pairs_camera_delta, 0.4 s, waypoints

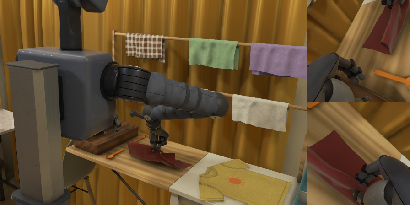R 2 224 1408, -12 98 14, 49 -7 87, 0, tips 14 43 122, 23 58 124, 6 57 124, -10 43 56, -22 42 51. L -220 148 1533, -4 96 28, -96 5 -28, 30, tips 15 -24 124, 24 -69 125, 7 -69 125, -10 -41 66, -22 -39 60. Base. Camera 680, 4 -96 -28

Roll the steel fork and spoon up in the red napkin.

R: position x=-12 y=+4 z=-18 rotation rx=-1.9 ry=-2.2 rz=+0.5 thumb thumb_x=+2 thumb_y=+12 thumb_z=-5 index index_x=-1 index_y=-7 index_z=-3 middle middle_x=+0 middle_y=-7 middle_z=-3 ring ring_x=+0 ring_y=+0 ring_z=+0 little little_x=+0 little_y=+0 little_z=+0 | L: position x=+0 y=+0 z=+0 grip=+1 thumb thumb_x=+0 thumb_y=+0 thumb_z=+0 index index_x=+0 index_y=+0 index_z=+0 middle middle_x=+0 middle_y=+0 middle_z=+0 ring ring_x=+0 ring_y=+0 ring_z=+0 little little_x=+1 little_y=+0 little_z=-1 | base forward=+0 left=+0 turn_left=+0.0
